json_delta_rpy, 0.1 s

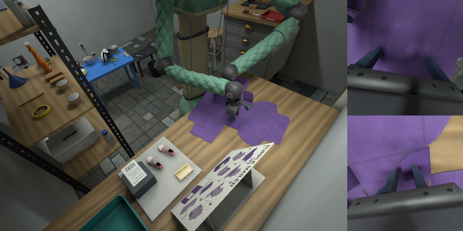R 739 -199 36, 6 15 -99, 49 -87 -10, 36. L 606 -189 16, 10 -18 -98, -87 -49 0, 109. Base. Camera 1234 -706 860, -63 18 -76, 41 90 -13

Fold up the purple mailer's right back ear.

{"right": {"position": {"x": -1.0, "y": 0.4, "z": -2.6}}, "left": {"position": {"x": -0.8, "y": 0.0, "z": 0.6}, "grip": 1.00}}
